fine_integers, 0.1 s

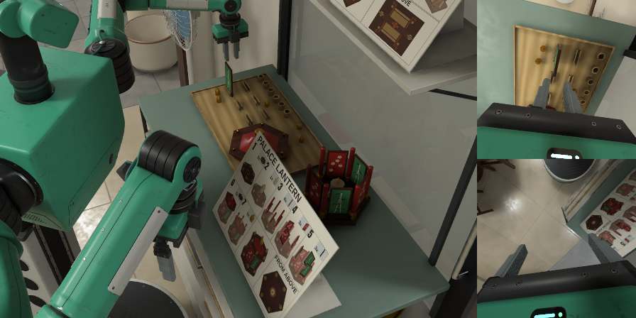R 455 -208 1308, 0 0 -100, 0 100 0, 110. L 206 776 1022, 1 0 -100, 76 65 0, 25. Base. Camera 733 -708 2064, -23 68 -70, 95 31 -2
45490,-20759,130792,-1,-31397,13,11000,20632,77637,102172,13046,28507,25,2471,0,0,0

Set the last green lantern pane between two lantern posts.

45498,-20737,130817,4,-31408,-3,11000,18686,79440,100032,13311,28375,60,2471,11,-9,1
